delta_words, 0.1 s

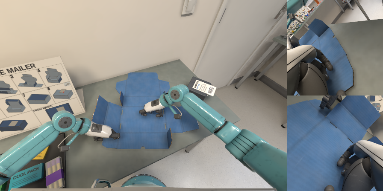R 40 582 314, 0 100 1, -100 0 9, 30, tips 16 15 107, 16 77 108, 6 44 74. L -164 580 189, 9 100 1, -99 9 -6, 31, tips 16 -14 107, 16 -78 107, 6 -44 74. Base. Head 0 52. Camera 582, 0 79 62, 100 0 0

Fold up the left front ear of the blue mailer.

R right 2 down 16 near 1 tipnear 1 open 2t497500501i499501502m500500500 L right 2 up 5 away 1 tipaway 0 close 2t500499499i500500500m500500500 B500500500
